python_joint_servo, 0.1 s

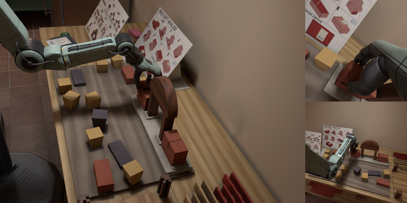R joints -38 19 84 4 -67 -7, 556 415 121, 0 -1 -100, 71 71 -1, 49, tips 19 22 148, 31 89 150, 8 89 150, -13 52 67. Torso joints 765. Base. Camera 941 -586 926, -25 73 -64, 90 41 12
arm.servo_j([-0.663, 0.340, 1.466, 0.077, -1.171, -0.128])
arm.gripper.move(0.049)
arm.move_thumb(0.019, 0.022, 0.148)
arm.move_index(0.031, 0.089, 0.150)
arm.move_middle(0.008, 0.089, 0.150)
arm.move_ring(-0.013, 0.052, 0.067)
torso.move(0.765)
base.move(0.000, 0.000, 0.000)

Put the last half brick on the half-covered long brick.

arm.servo_j([-0.659, 0.337, 1.448, 0.075, -1.148, -0.125])
arm.gripper.move(0.034)
arm.move_thumb(0.021, 0.050, 0.142)
arm.move_index(0.030, 0.075, 0.147)
arm.move_middle(0.007, 0.076, 0.146)
